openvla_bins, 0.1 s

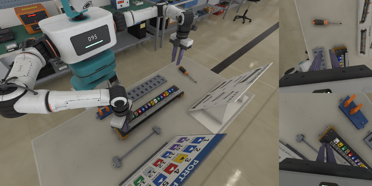R -72 179 635, 2 65 76, 29 -73 62, 8. L 239 -208 824, 2 65 76, 61 59 -52, 32. Base. Camera 679, -1 -65 -76

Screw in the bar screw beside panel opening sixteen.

128 128 128 129 156 161 0 128 128 128 128 128 128 64 128 128 128
